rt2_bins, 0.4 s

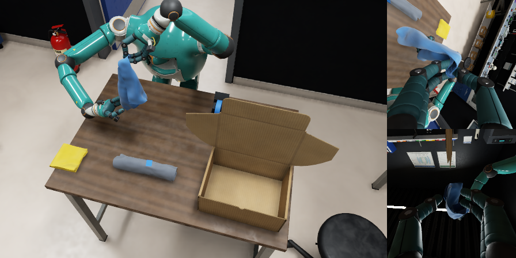R 576 -13 208, 9 86 51, -99 11 0, 34, tips 0 -26 146, 12 25 147, -12 25 147. L 544 31 451, 29 -64 -71, 30 -65 70, 0, tips 0 7 142, 12 -8 145, -12 -6 144. Base. Camera 1321 470 1184, -58 -15 -80, -25 97 1

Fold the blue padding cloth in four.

0 128 130 129 128 128 128 206 128 134 126 128 123 127 128 123 127 128 128 128 128 128 128 255 128 128 128 128 128 128 128 128 128 128 128 128
